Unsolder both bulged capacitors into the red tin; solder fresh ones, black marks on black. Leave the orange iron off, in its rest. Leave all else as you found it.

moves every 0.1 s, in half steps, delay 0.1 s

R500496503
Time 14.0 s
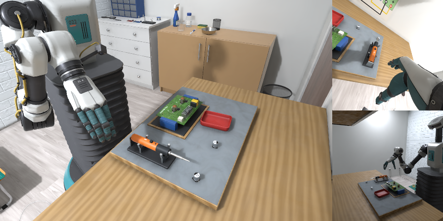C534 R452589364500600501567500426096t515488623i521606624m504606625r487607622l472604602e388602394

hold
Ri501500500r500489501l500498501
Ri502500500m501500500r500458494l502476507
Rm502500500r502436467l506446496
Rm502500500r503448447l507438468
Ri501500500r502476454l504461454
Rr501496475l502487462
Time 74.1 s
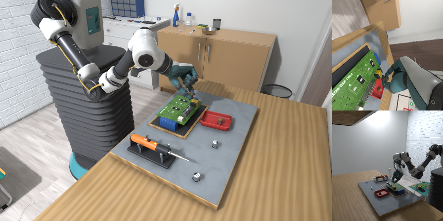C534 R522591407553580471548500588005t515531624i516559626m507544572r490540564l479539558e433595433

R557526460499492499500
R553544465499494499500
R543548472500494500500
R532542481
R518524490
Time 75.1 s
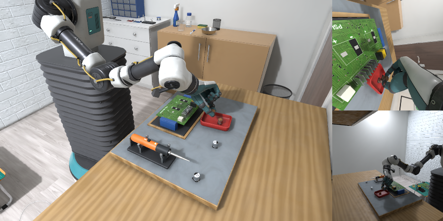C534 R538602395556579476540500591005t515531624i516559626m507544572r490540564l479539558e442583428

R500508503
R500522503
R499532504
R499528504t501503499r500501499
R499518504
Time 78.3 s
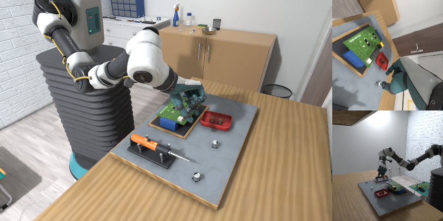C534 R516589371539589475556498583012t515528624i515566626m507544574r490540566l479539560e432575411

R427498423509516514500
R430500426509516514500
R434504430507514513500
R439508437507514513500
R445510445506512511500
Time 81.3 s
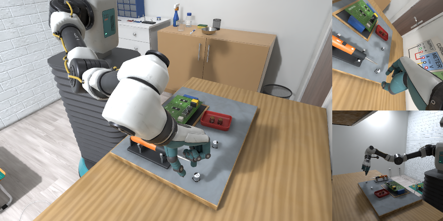C534 R510593329518597481573500569012t515528624i515566626m507544574r490540566l479539560e445561385

hold
hold
R507508513t500497500i500503499
R515520522
R522534532t500497500
R523536530i500501500
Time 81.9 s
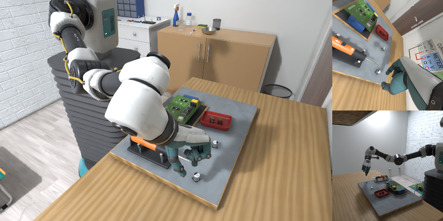C534 R511595330518597481573500569014t515526624i515567625m507544574r490540566l479539560e445563385

R522532529
R519530526
R513532515
R507534507
R501530501
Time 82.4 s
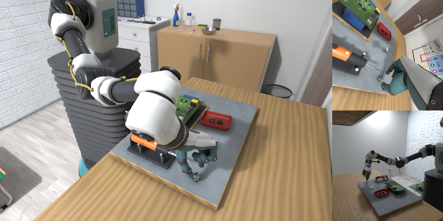C534 R516604336518597481573500569016t515525624i515569625m507544574r490540566l479539560e446569389

R500524503
R499514501
hold
hold
hold
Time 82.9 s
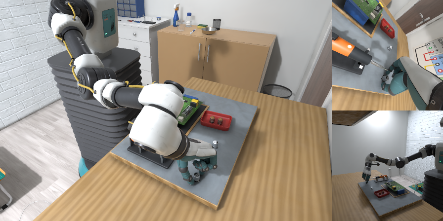C534 R517610336518597481573500569016t515525624i515568625m507544574r490540566l479539560e447569390

hold
Rt500505500i500496500
R497496503501500501500
Rt500505500i500496500
R499494504t500504500i500496500
Rt500504500i500496500
Rt500504500i500496500
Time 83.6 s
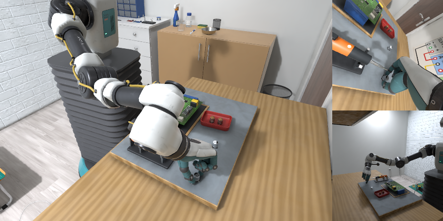C534 R517610336517597482573500569008t515531624i515564625m507544574r490540566l479539560e448568390

Rt500504500i501496500
Rt500501500i500499500
Rt500501499i500498499l500500499
R497494503m500499499r500501499l500500498
R497484503499500499500t500503499i500497499m500500498r500501498
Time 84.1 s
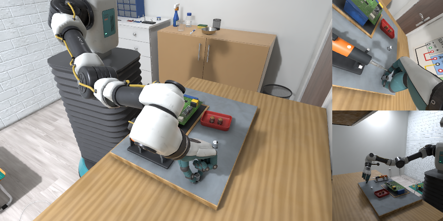C534 R517610336517597482573500569005t515533624i515561625m507544574r491540566l479539559e448568390

R499466504
R499440510499504499500
R500418517499508499500
R501398523500512500500
R504388528500514500500
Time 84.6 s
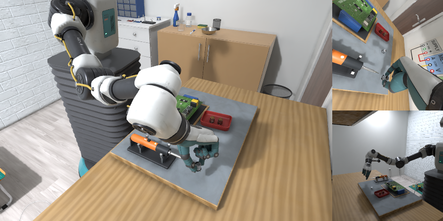C534 R517598337517596480575500566004t515533624i515561625m507544572r491541564l479539558e446569389

R504382531500516500500
R505386538500520500500
R509398555500530500500
R513414576500542500500
R515444597500554500500
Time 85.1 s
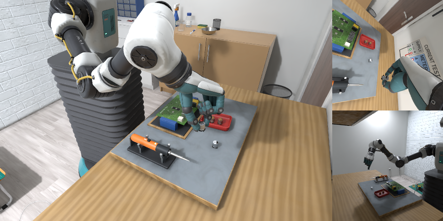C534 R519572346513596477586500551004t515533624i515561625m507544572r491541564l479539558e447568389

R519468608501562501500
R522490611501564501500
R522500611500564500500
R520518604500560500500
R517534596500556500500
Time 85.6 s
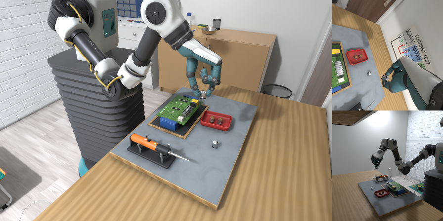C534 R523568371501597474600500503004t515533624i515561625m507544572r491541564l479539558e459580407

R514554579500546503500
R510568559500534503500
R507580542500524503500
R505580532499520501500
R505570527499516501500
